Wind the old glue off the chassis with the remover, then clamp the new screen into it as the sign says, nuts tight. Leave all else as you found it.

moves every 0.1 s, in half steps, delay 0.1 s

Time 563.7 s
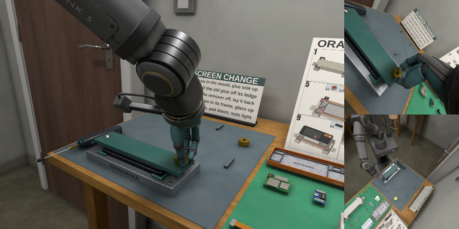C521 R506560351500600500539500592013t511527603i517556605m504548603e436467313

R488498508499522502500
R488498508500522500500
R488498508500522500500
R488498508502522501500
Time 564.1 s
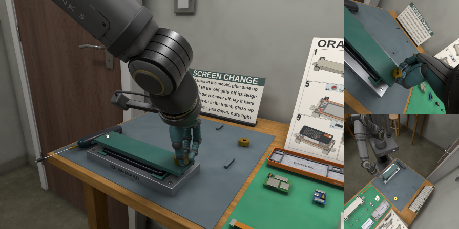C521 R506560351500600500549500587012t510527603i520556605m504548603e434466314

R488498508501524503500
R488498508501524503500
R488498508499522502500
R488498508499520502500t517531483i497478491m501492496
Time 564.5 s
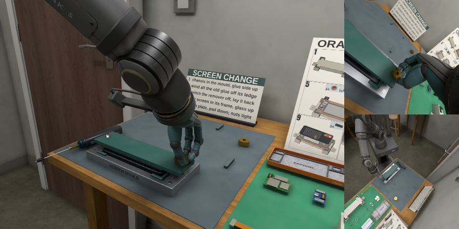C521 R506560351500600500560500580012t508528603i520555605m504549603e432464315

hold
hold
R487498510t518530483i494478490m499490495
hold
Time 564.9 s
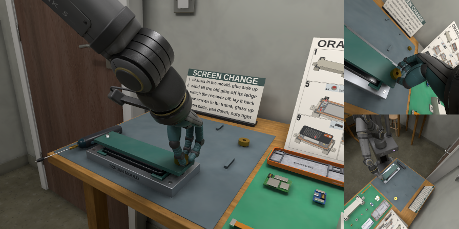C521 R506560351500600500567500574011t508529603i524554605m505550603e430463316

Rt508529485i493484493m499489494
R497498503500500500500t507528485i490485494m500496498
hold
Rt511527486i493477492m500494498
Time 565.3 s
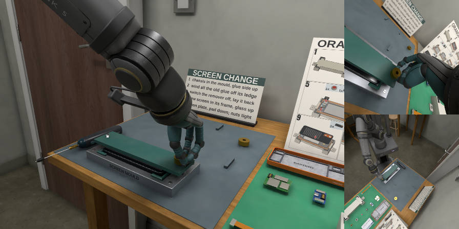C521 R506560350500600500568500573003t506533601i524556605m504541599e430463316

hold
R500500500500500500500t512525488m501493497
hold
R497500501t512526486i491476491m502494497
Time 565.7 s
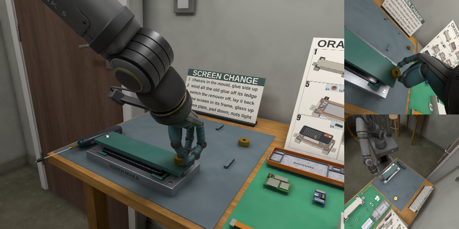C521 R506559350501600500568500573000t506534601i525555606m502540600e431464316

Rt512525485m502495497
Rt510522488i492481493
Rt504509496i496491498m500499499
Rt500498499i500500499m497501500
